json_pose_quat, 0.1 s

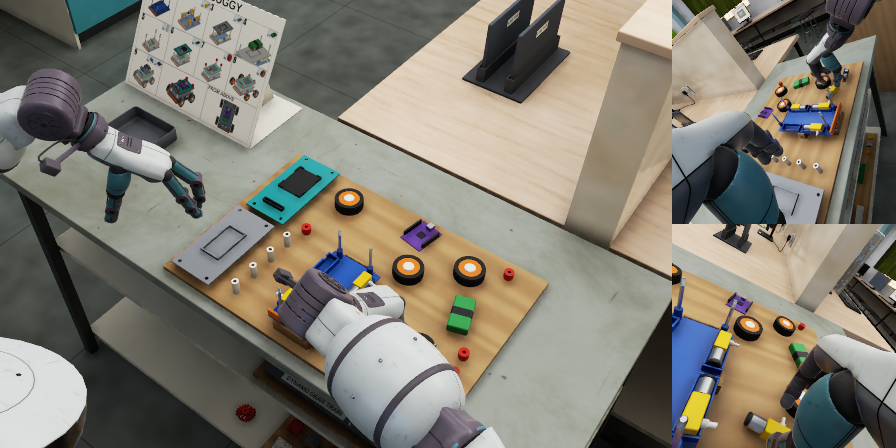R 736 -136 836, 5 0 -100, 95 -32 5, 18, tips 21 31 153, 23 85 155, 9 55 93. L 638 261 985, 0 1 -100, -71 70 0, 119, tips 21 14 152, 30 -130 154, 6 -130 154. Base. Camera 111 -545 1905, 54 42 -72, 61 -79 0
{"right": {"position": [0.736, -0.136, 0.836], "rotation": [0.013, 0.812, 0.583, 0.023], "gripper": 0.018, "thumb": [0.021, 0.031, 0.153], "index": [0.023, 0.085, 0.155], "middle": [0.009, 0.055, 0.093]}, "left": {"position": [0.638, 0.261, 0.985], "rotation": [0.002, -0.385, 0.923, 0.003], "gripper": 0.119, "thumb": [0.021, 0.014, 0.152], "index": [0.030, -0.130, 0.154], "middle": [0.006, -0.130, 0.154]}, "base": [0.000, 0.000, 0.000]}

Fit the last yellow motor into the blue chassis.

{"right": {"position": [0.736, -0.136, 0.828], "rotation": [0.024, 0.816, 0.577, 0.021], "index": [0.022, 0.084, 0.155]}}
